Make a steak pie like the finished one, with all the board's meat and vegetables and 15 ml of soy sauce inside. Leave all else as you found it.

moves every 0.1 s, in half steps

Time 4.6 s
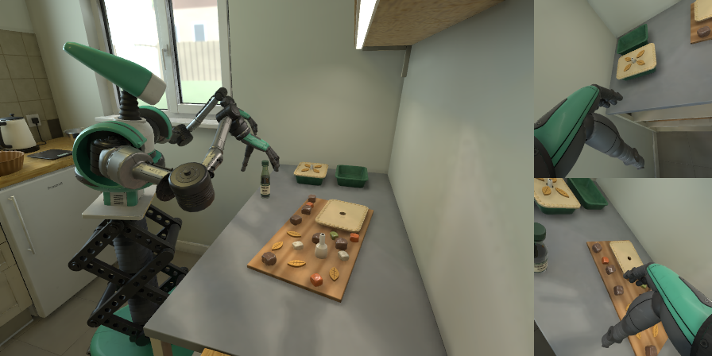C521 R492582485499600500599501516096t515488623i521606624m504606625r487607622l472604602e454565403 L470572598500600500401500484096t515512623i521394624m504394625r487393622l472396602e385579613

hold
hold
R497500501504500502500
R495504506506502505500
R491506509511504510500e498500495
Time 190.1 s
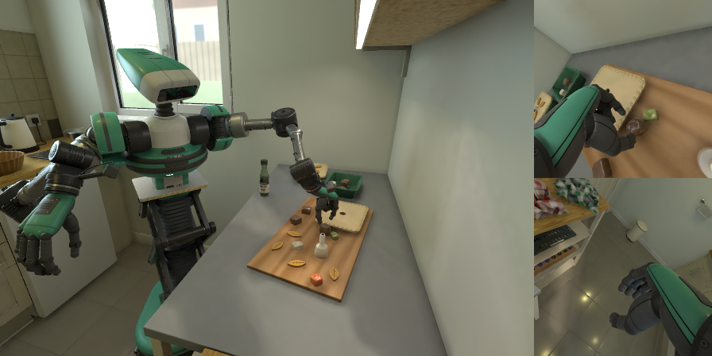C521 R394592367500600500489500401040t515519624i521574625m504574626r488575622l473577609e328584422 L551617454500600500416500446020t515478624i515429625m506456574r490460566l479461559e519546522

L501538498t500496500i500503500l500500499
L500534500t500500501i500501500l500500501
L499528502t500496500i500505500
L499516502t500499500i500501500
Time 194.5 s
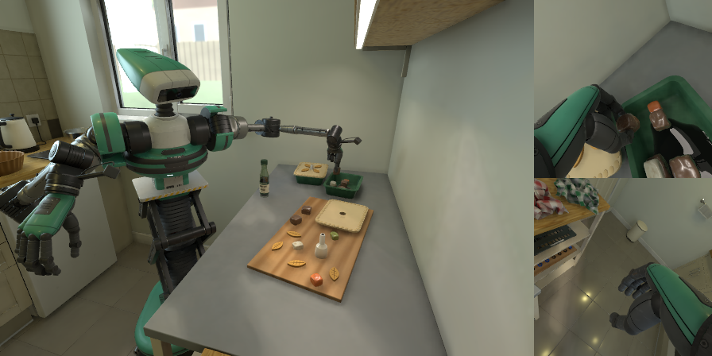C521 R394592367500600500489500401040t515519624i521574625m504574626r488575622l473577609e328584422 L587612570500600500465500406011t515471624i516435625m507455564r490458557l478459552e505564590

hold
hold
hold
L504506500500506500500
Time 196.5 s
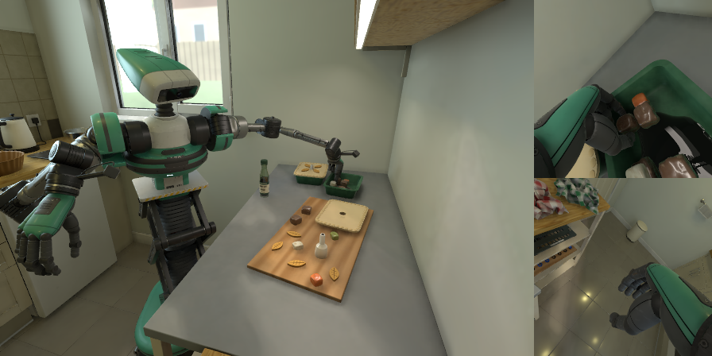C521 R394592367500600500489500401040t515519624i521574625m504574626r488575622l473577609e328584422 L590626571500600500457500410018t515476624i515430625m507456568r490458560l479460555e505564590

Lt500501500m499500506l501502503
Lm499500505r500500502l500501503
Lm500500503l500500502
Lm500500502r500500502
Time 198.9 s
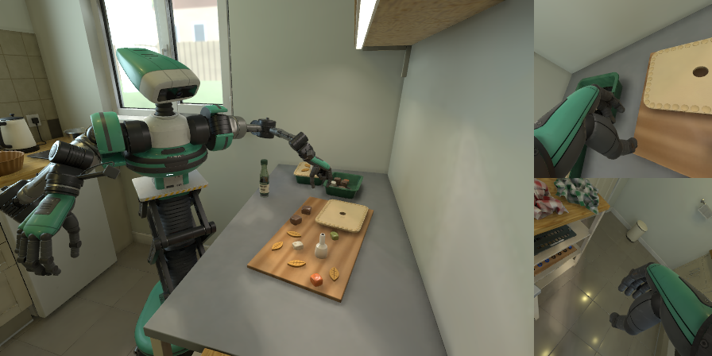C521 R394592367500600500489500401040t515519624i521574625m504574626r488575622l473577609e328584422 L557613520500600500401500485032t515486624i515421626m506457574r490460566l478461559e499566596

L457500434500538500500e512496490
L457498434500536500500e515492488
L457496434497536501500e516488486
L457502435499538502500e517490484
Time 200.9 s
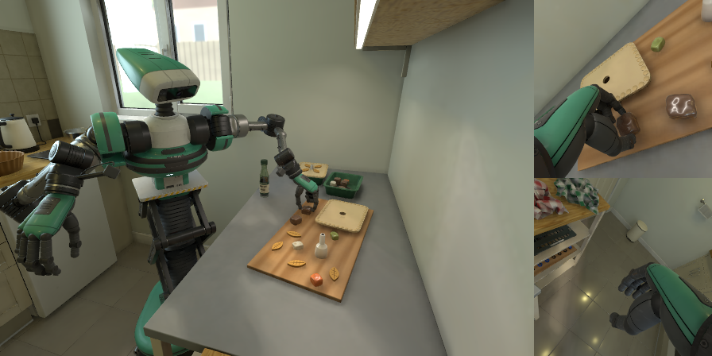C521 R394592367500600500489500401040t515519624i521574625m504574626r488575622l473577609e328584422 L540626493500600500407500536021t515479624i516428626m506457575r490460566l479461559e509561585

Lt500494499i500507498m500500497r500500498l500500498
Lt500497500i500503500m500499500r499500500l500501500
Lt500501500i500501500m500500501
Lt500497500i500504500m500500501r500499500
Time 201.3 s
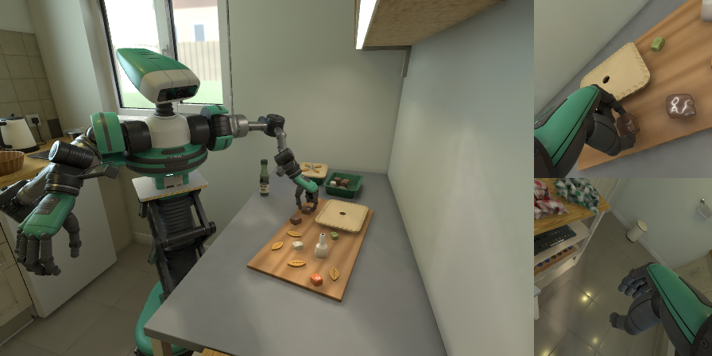C521 R394592367500600500489500401040t515519624i521574625m504574626r488575622l473577609e328584422 L540626493500600500407500536021t515478624i515429626m506457574r490460566l479462559e509561585

Lt500494499i500507498m500500497r500500497l501499498
Lm500500497l501500497
Lt501492499i501507499m500500497r500500497
Lm500500497r500500497l500500497
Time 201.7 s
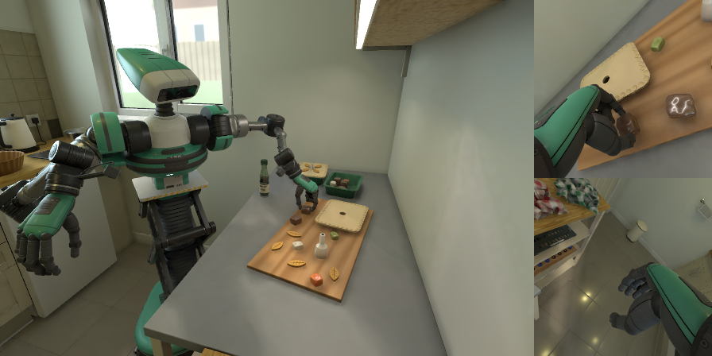C521 R394592367500600500489500401040t515519624i521574625m504574626r488575622l473577609e328584422 L540626493500600500407500536019t515477624i515431625m506457571r490460563l479461557e509561585

Lm500500497r500500497
Lm500500497l501499498
L500496500t500494499m500500497r500499497l501499498
L502476501500498500500
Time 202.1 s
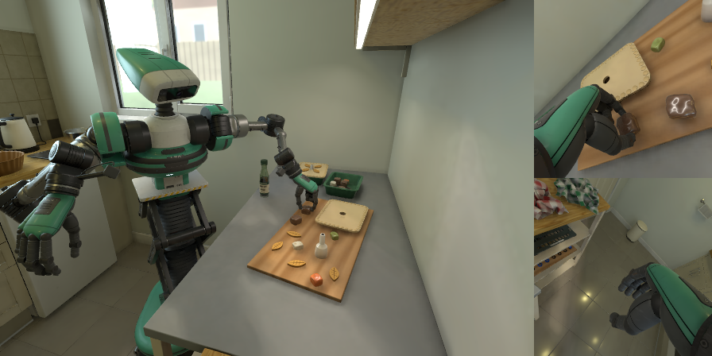C521 R394592367500600500489500401040t515519624i521574625m504574626r488575622l473577609e328584422 L540625493500600500407500536018t515477624i515431626m506456567r490460559l479460554e509561585

L504456502500496500500m500500497l500499499
L514446512500490500500
L528448523500480500500
L539466533500472500500m500499499r500499499l500499499
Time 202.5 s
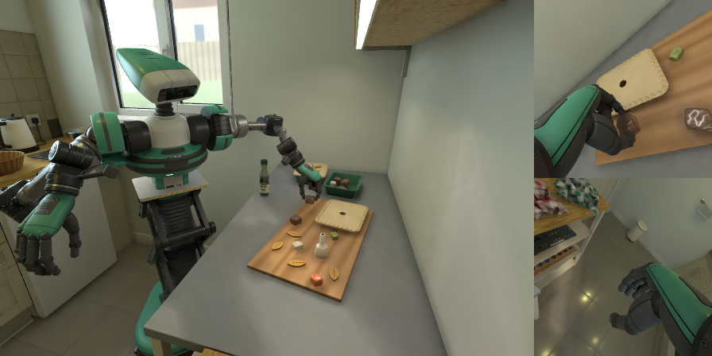C521 R394592367500600500489500401040t515519624i521574625m504574626r488575622l473577609e328584422 L545614496500600500403500525018t515477624i515431626m506456564r490459558l479459553e508561587

L545486539500466500500
L549496541500464500500
L552498540500464500500
L551500541502464501500
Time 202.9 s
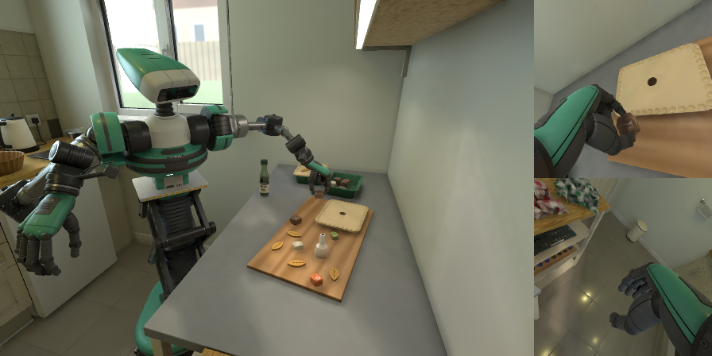C521 R394592367500600500489500401040t515519624i521574625m504574626r488575622l473577609e328584422 L555613505500600499400500498019t515477624i515431626m506455564r490458558l478459552e507561588

L549500541503464499500e505504491
L549498541501464498500
L549498541501464498500
L549500541500466500500
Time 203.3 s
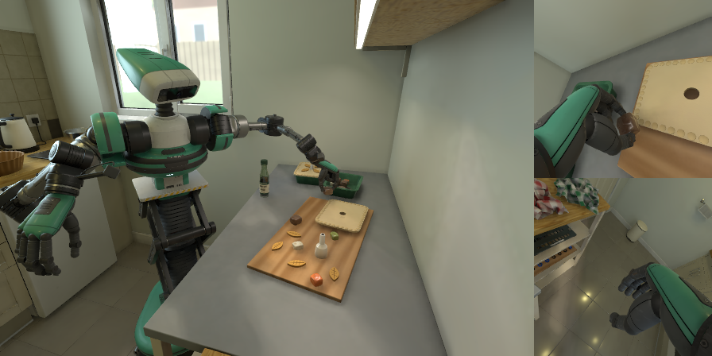C521 R394592367500600500489500401040t515519624i521574625m504574626r488575622l473577609e328584422 L566613514500600500404500471019t515477624i515431626m506455564r490458558l478459552e508561586

L549500541500466500500
L549498541501464498500
L549498541501464498500
L549498541501464498500
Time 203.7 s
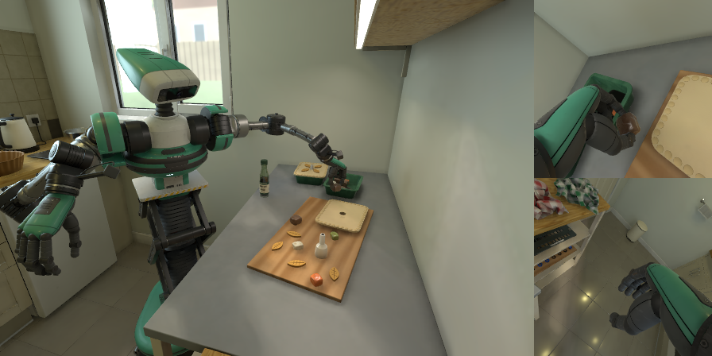C521 R394592367500600500489500401040t515519624i521574625m504574626r488575622l473577609e328584422 L577613523500600500415500447019t515477624i515431626m506455564r490458558l478459552e511559583

L549500541500464500500
L549500541500464500500
L549498541503466499500
L549498541501466498500
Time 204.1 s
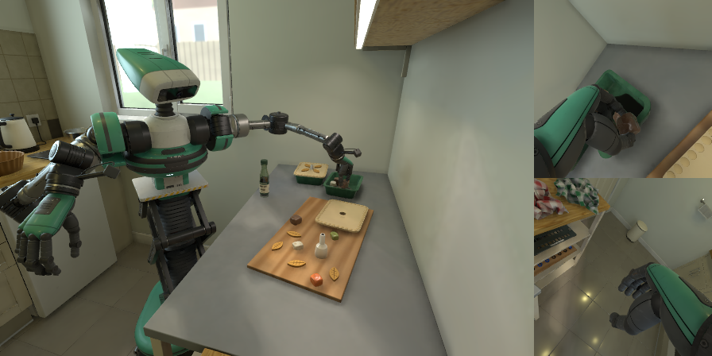C521 R394592367500600500489500401040t515519624i521574625m504574626r488575622l473577609e328584422 L588613532500600500432500426019t515477624i515431626m506455564r490458558l478459552e514557578

L549498541501464498500
L545500539500466500500
L541500534500470500500
L533498528501476498500
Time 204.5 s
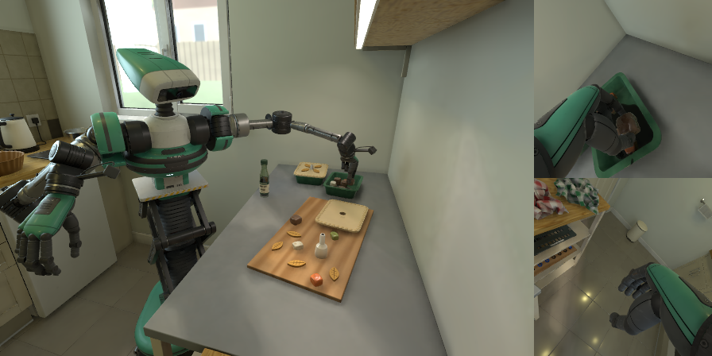C521 R394592367500600500489500401040t515519624i521574625m504574626r488575622l473577609e328584422 L597613540500600500452500412019t515477624i515431626m506455564r490458558l478459552e517554570

L522498518501484498500
L511498510
hold
hold
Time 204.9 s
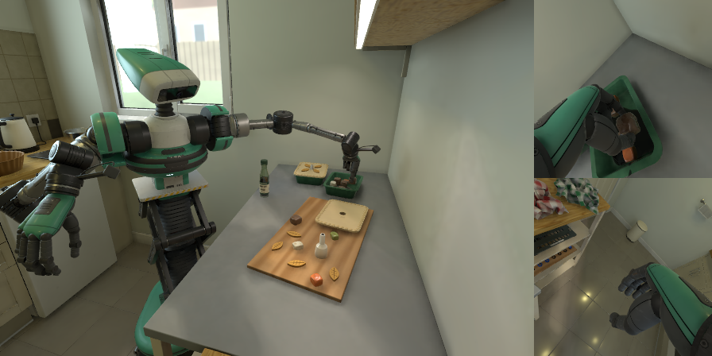C521 R394592367500600500489500401040t515519624i521574625m504574626r488575622l473577609e328584422 L599613542500600500457500410019t515477624i515431626m506455564r490458558l478459552e518554567

hold
L498520499500498500500
L498542499e505498491
L498552499
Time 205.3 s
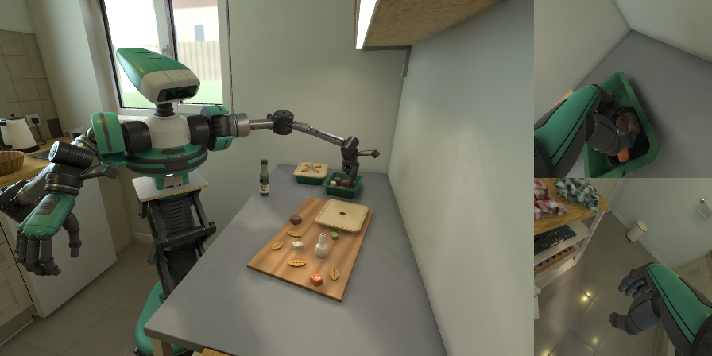C521 R394592367500600500489500401040t515519624i521574625m504574626r488575622l473577609e328584422 L599619542500600500457500410019t515477624i515431626m506455564r490458558l478459552e519554566

L500550500
L500540500
L498526499t500495499i500505499
L498514499t500498500i500502500
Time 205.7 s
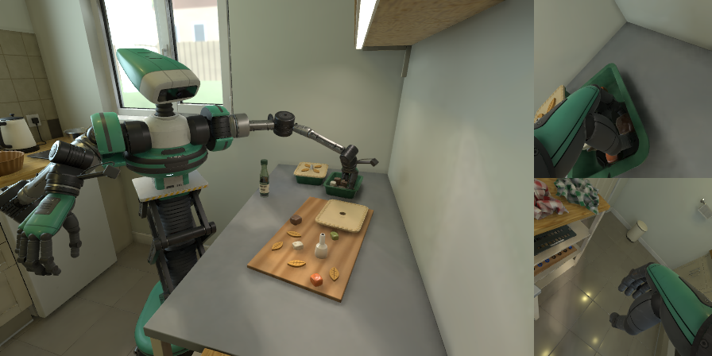C521 R394592367500600500489500401040t515519624i521574625m504574626r488575622l473577609e328584422 L599627541500600500457500410019t515477624i515431626m506455564r490458558l478459552e519555564

L500504500t500501500i500499500
Lt500501500i500499500
Lt500502500i500498500
Lt500502500i500498500
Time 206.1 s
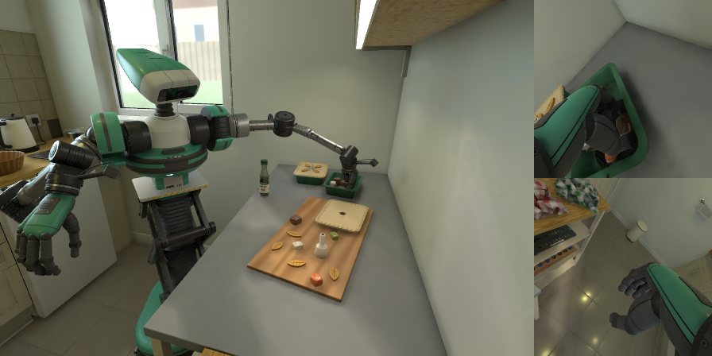C521 R394592367500600500489500401040t515519624i521574625m504574626r488575622l473577609e328584422 L599627541500600500457500410022t515479624i515428626m506455564r490458558l478459552e520555564

Lt500504500i500497500
Lt500502500i500497500m500500502r500501502l500501501
Lm500501505
Lm500500506r500503504l501503503
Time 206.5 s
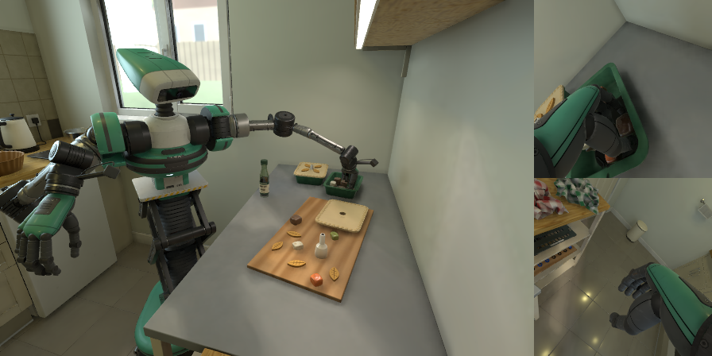C521 R394592367500600500489500401040t515519624i521574625m504574626r488575622l473577609e328584422 L599627541500600500457500410026t514481624i515425626m506456567r490459559l478460553e520555564

Lm500500506r500501505l501501505
Lm500500505
Lm500501504r500499503l500500503
Lr500500502l500500502
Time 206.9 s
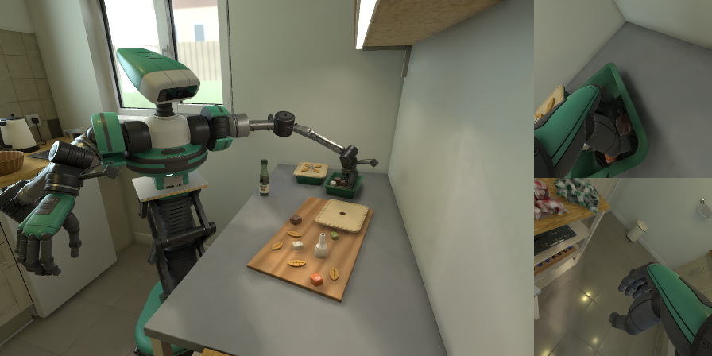C521 R394592367500600500489500401040t515519624i521574625m504574626r488575622l473577609e328584422 L599627541500600500457500410026t514481624i515425626m506457573r490460564l479461558e519555564

Lr500500502l500500502
L500496500
L500476500l500500501
L498456499
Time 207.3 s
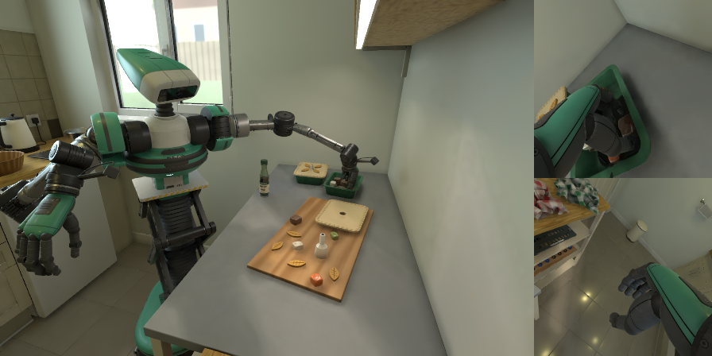C521 R394592367500600500489500401040t515519624i521574625m504574626r488575622l473577609e328584422 L599624541500600500457500410025t514481624i515425626m506457574r490460566l479461560e519555564

L496444494500502500500
L491446482502506501500t501497500i500503500
L481466452503516504500t501494499i501507499
L469488424505524507500t500498500i500502500
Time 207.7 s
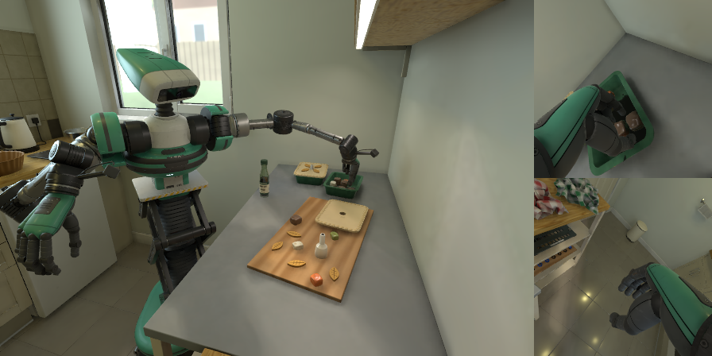C521 R394592367500600500489500401040t515519624i521574625m504574626r488575622l473577609e328584422 L596615534498600501450500413020t515478624i516429625m506457574r490460566l479461560e519553566

L463498409505528507500
L460502406505530507500
L459502408505530507500
L461500409505530507500
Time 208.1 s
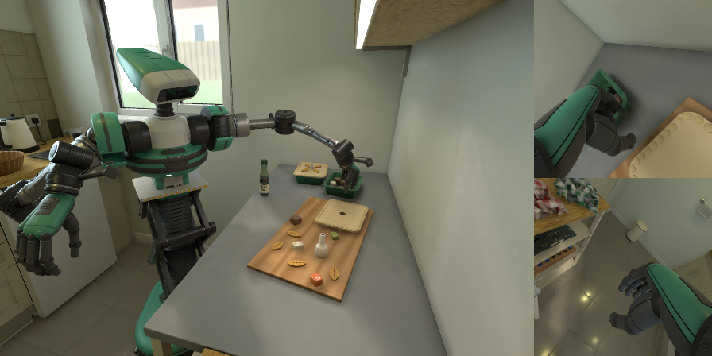C521 R394592367500600500489500401040t515519624i521574625m504574626r488575622l473577609e328584422 L587615514494600507432501427022t515479624i515428626m506457574r490460566l479461560e520552560

L461498409506528505500
L461500409506528505500
L459500408506530505500
L459500408506530505500e503490445
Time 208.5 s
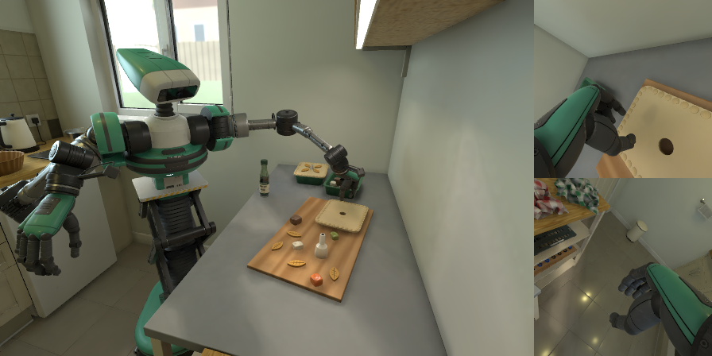C521 R394592367500600500489500401040t515519624i521574625m504574626r488575622l473577609e328584422 L579615494493599514417502444022t515479624i515428626m506457574r490460566l479461560e522551549

L461500409506528505500e500484437
L461500409506528505500
L459500408507530504500
L459500408507530504500
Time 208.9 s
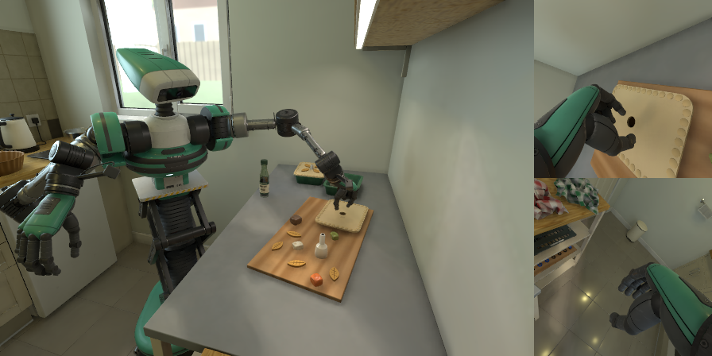C521 R394592367500600500489500401040t515519624i521574625m504574626r488575622l473577609e328584422 L570615474493597521407501463022t515479624i515428626m506457574r490460566l479461560e521549535

L459500408505528503500
L461500409505528503500
L463500414507528504500e480496434
L466498422505526503500
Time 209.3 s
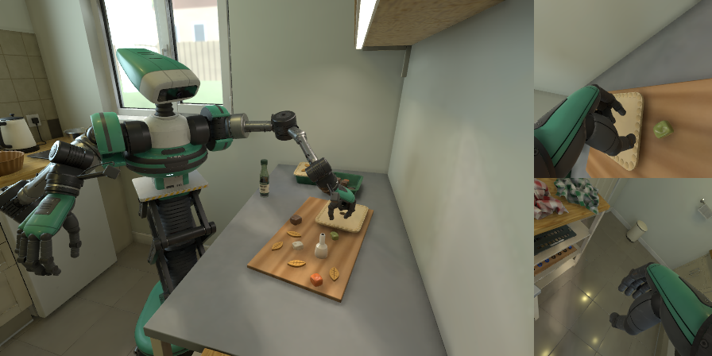C521 R394592367500600500489500401040t515519624i521574625m504574626r488575622l473577609e328584422 L562615455496596527401500484022t515479624i515428626m506457574r490460566l479461560e518549520

L473498439504520500500
L482500460504512502500
L492500480502506501500
hold
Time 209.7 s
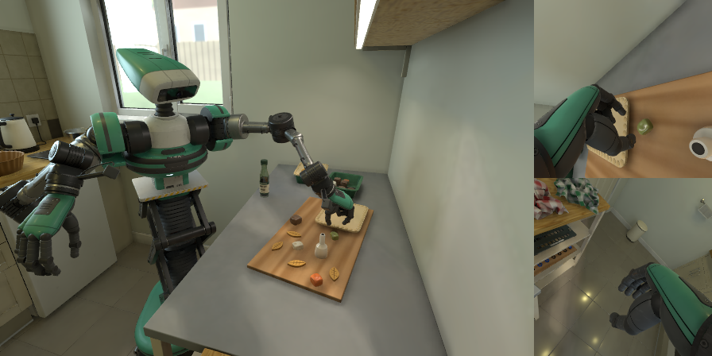C521 R394592367500600500489500401040t515519624i521574625m504574626r488575622l473577609e328584422 L559615447498595530400500492022t515479624i515428626m506457574r490460566l479461560e515549512

hold
L495514497498506499500t500502500i500498500
L491530495498512499500
L493540496500510500500
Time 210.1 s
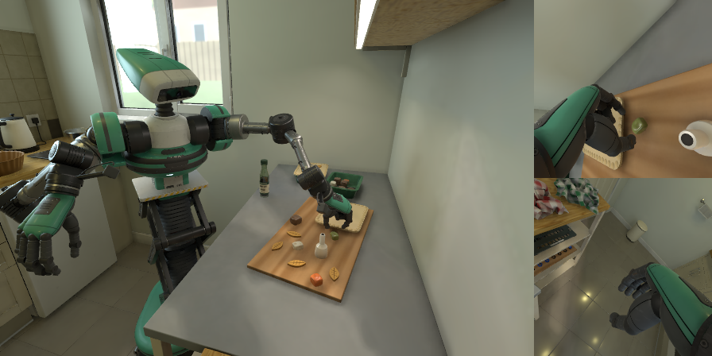C521 R394592367500600500489500401040t515519624i521574625m504574626r488575622l473577609e328584422 L558619447500596530400501497024t515480624i515426626m506457574r490460566l479461560e515551513

L496540498t500497500i499505500
L498538499t501495500i500506500
L500530500t500495500
L500516500t501495499i501506498r500500499l500500499
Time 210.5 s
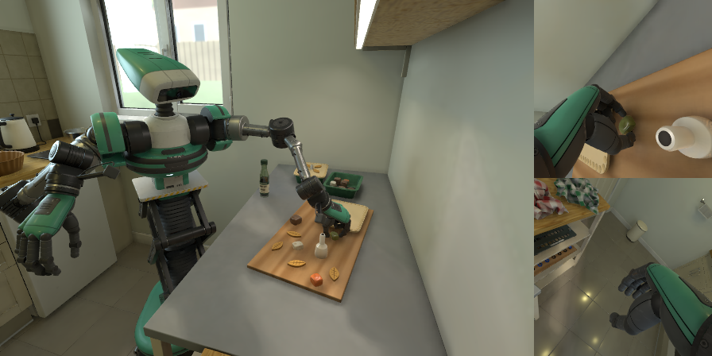C521 R394592367500600500489500401040t515519624i521574625m504574626r488575622l473577609e328584422 L558627446500595530400500498017t515476624i515431626m506457574r490460566l479461560e515554512

Lt500498500i500501500r500499500l501500500
Ll501500500
Li499500501r500500501
Lt500496500i500506500
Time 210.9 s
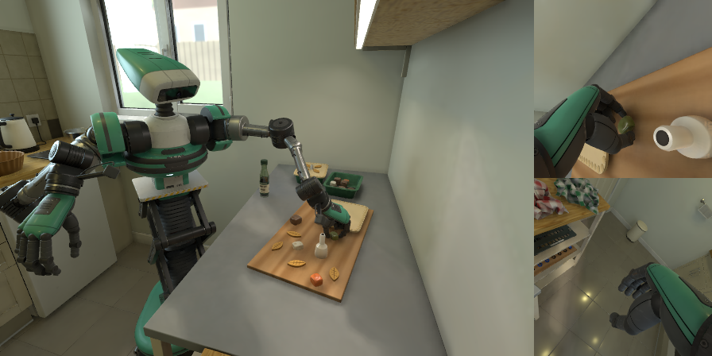C521 R394592367500600500489500401040t515519624i521574625m504574626r488575622l473577609e328584422 L557627446500595530400500498015t515475624i515432626m506457574r490460566l479461559e515555511

Lt500495500
Li501507500l499500500
Lt499499500
Lt500497499i501506498r500500499
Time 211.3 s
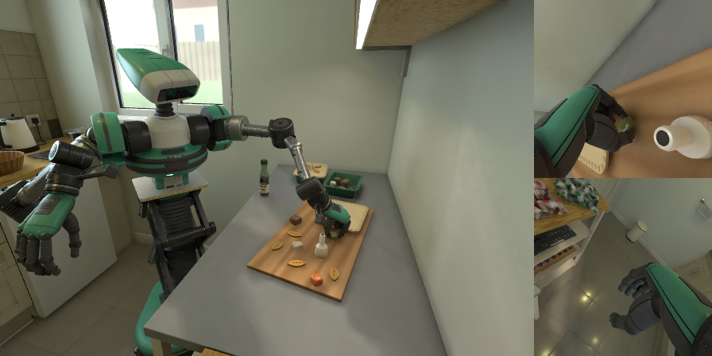C521 R394592367500600500489500401040t515519624i521574625m504574626r488575622l473577609e328584422 L557627446500595530400500498010t515472625i516438626m506457574r490460566l478461560e515555511

Lt501493498i501508497m500500497r500500497l501500497
Lt501492498
Lt501490498m500500497r500500497
Lm500500497r500500497l500500498
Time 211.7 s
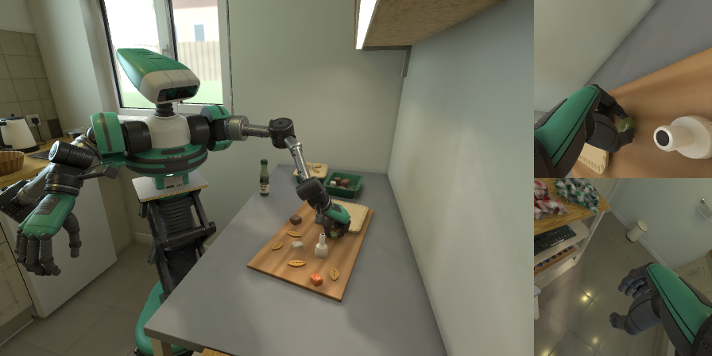C521 R394592367500600500489500401040t515519624i521574625m504574626r488575622l473577609e328584422 L557627446500595530400500498008t515471624i516439625m506457571r491460563l479461557e515555511

Lt501491498i501507498m500500497l500500498
L499496502t501493498m500500497r500500497l500500498
L499474502500502500500m500500497r500500497l500499498e503484504
L502452505e504470513
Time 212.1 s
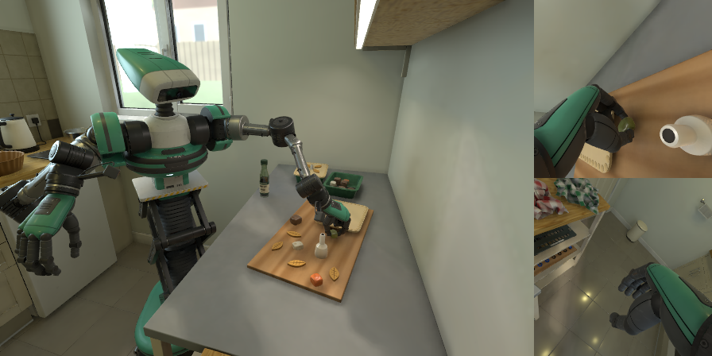C521 R394592367500600500489500401040t515519624i521574625m504574626r488575622l473577609e328584422 L557623446500595530400500499008t515471624i516438625m507457567r491460560l479460554e515553512

L509444527500504500500t501492498m500500497r499499498l500499498
L517450551499506502500
L526468578499510502500
L533488595500512500500m500499499r500498499l500499499
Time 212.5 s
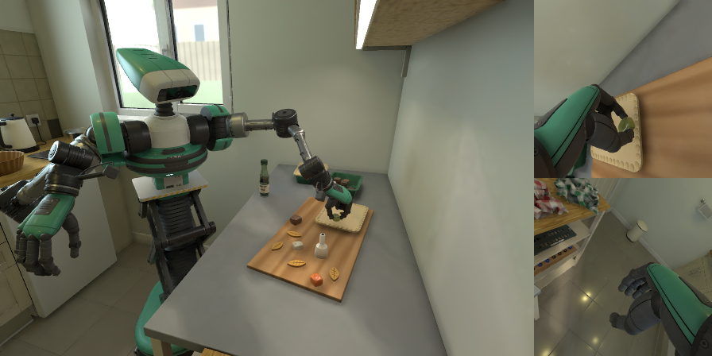C521 R394592367500600500489500401040t515519624i521574625m504574626r488575622l473577609e328584422 L562615459502596529400500505008t515471624i516438625m507457565r490459558l479460553e520548525

L533498602502512501500
L532498601502514501500
L532498601500514500500e500506610
L533500602500514500500e491510605
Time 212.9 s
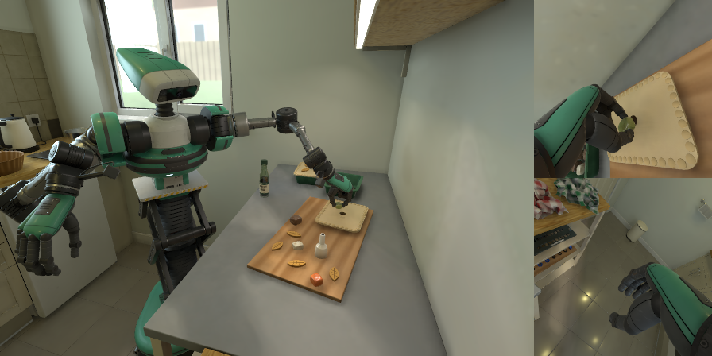C521 R394592367500600500489500401040t515519624i521574625m504574626r488575622l473577609e328584422 L569615481505596529401500515009t515471624i516438625m507456564r490458557l478459552e522549550

L533500602500512500500
L533498604500512500500
L531500603502514501500
L532498601500514500500
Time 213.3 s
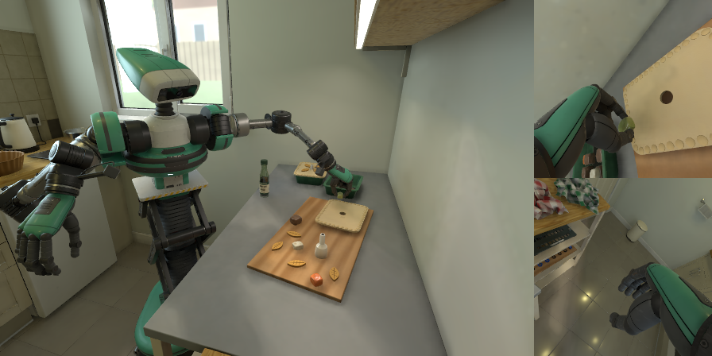C521 R394592367500600500489500401040t515519624i521574625m504574626r488575622l473577609e328584422 L576615504507595529403500525009t515471624i516438625m507456564r490458557l478459552e517554572

L534498600500512500500
L533500602500512500500e450540576
L533498602500514500500
L533500599500514500500
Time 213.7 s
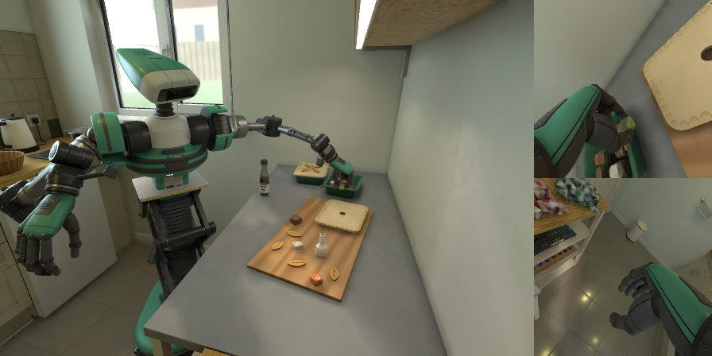C521 R394592367500600500489500401040t515519624i521574625m504574626r488575622l473577609e328584422 L584615526510596528406500535009t515471624i516438625m507456564r490458557l478459552e506562589

L532498597500512500500
L528498590501512498500
L523500570501510498500
L516500548500506500500e482516513
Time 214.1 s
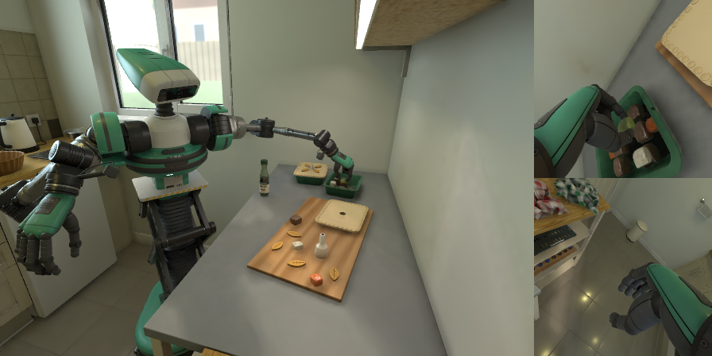C521 R394592367500600500489500401040t515519624i521574625m504574626r488575622l473577609e328584422 L589615544513595527409500542009t515471624i516438625m507456564r490458557l478459552e498566597

L508498524e490512506
Le496502503
hold
hold
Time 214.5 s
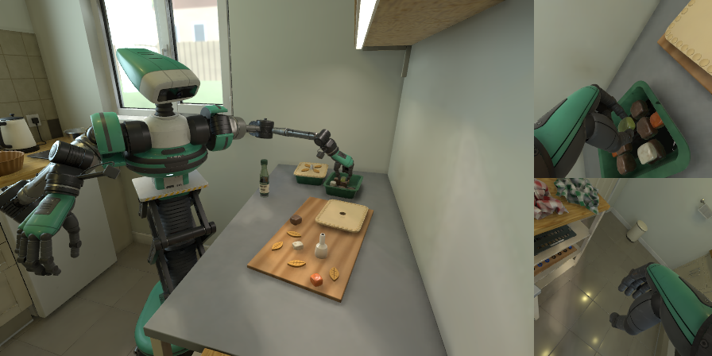C521 R394592367500600500489500401040t515519624i521574625m504574626r488575622l473577609e328584422 L590615546513596527410500543009t515471624i516438625m507456564r490458557l478459552e497568598

hold
hold
L498518499
L496536500500502500500
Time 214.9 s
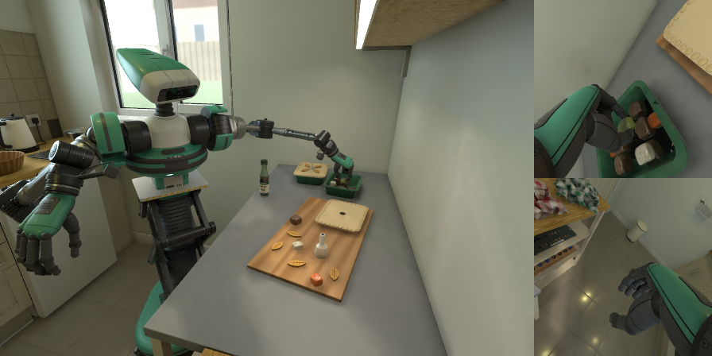C521 R394592367500600500489500401040t515519624i521574625m504574626r488575622l473577609e328584422 L590617546513596527410500543009t515471624i516438625m507456564r490458557l478459552e497567598

L496538500
L497530501t501494499i500506499
Lt500498500i500502500
Lt500501500i500499500
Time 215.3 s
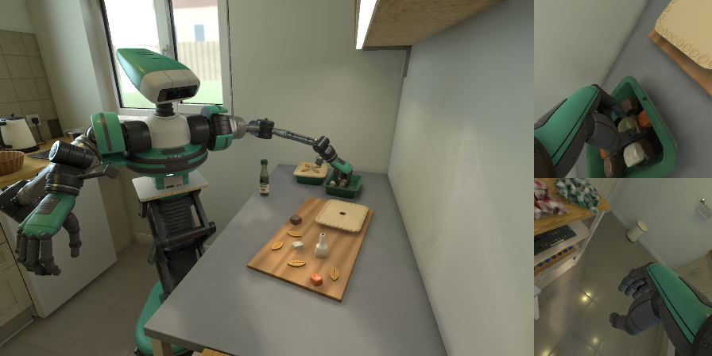C521 R394592367500600500489500401040t515519624i521574625m504574626r488575622l473577609e328584422 L589622546513596527410500543009t515471624i515438626m507456564r490458557l478459552e497567598

L500498500t500501500
Lt500502500i500498500
Lt500502500i500498500
Lt500503500i500497500
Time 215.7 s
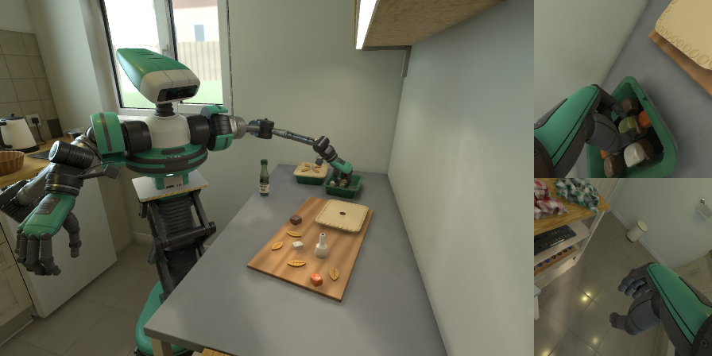C521 R394592367500600500489500401040t515519624i521574625m504574626r488575622l473577609e328584422 L589622546513596527410500543013t515473624i516435626m507456564r490458557l478459552e497567598

L500500500t500502500i500497500m500500502r500500502l500500502
Lt500501500m500502504r500500503l501502503
Lm500500506r500501504l501502503
Lr500500504l500501502
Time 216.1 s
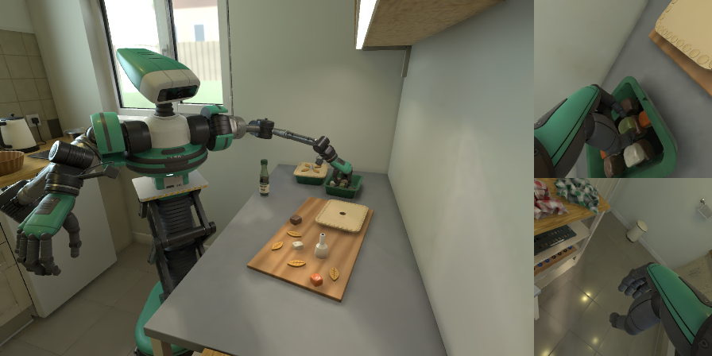C521 R394592367500600500489500401040t515519624i521574625m504574626r488575622l473577609e328584422 L589622546513596527410500543015t515475624i516433626m507457569r490458561l479460555e497567598

Lm500499504r500500502l500500502
Lt500499500r500500502l500500502
Lm500500502r500500502
Lm499500502l500500502
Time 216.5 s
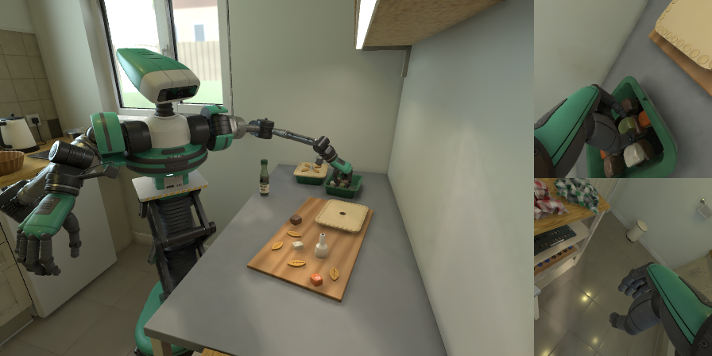C521 R394592367500600500489500401040t515519624i521574625m504574626r488575622l473577609e328584422 L589622546513596527410500543015t515474624i516433626m507456572r490458564l478460557e497567598

L500496500r500500502
L500478500m500500502r500501501l500500502
L496458498500498500500t500502500i499498500r500501501
L484456483497492501500t500508500i499492499r500501501e501504498
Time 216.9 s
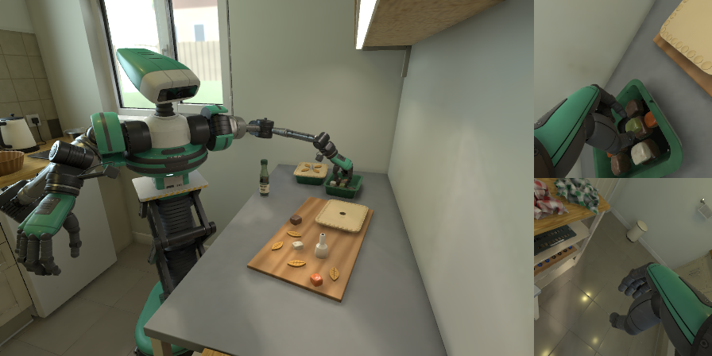C521 R394592367500600500489500401040t515519624i521574625m504574626r488575622l473577609e328584422 L589617545513596526409500542016t515475624i515432626m506456574r490459565l478461559e497567598

L471466465496484500500t500510500i500490499e504502496
L454482445495476502500i500492500e512498490
L443494431494470504500e520496483
L439498426492468503500
